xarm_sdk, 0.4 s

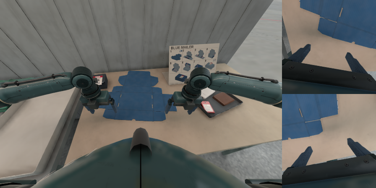R 372 -191 127, -1 7 -100, 1 -100 -7, 110. L 376 188 129, 0 -7 -100, 0 -100 7, 110. Base. Head 0 47. Camera 109 0 537, 68 0 -73, 0 -100 0
right.set_servo_cartesian([371.6, -191.3, 126.5, -175.9, 0.4, 0.7])
right.set_gripper_position(850)
left.set_servo_cartesian([375.6, 188.2, 129.1, 176.1, -0.3, 0.0])
left.set_gripper_position(850)
base.move(0.0, 0.0, 0.0)
head.move(-0.1, 46.9)

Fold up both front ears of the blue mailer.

right.set_servo_cartesian([392.8, -169.7, 93.1, -175.9, 0.4, -0.6])
right.set_gripper_position(618)
left.set_servo_cartesian([402.8, 196.9, 94.8, 176.2, -0.3, -1.4])
left.set_gripper_position(618)
base.move(-0.1, 0.0, 0.0)
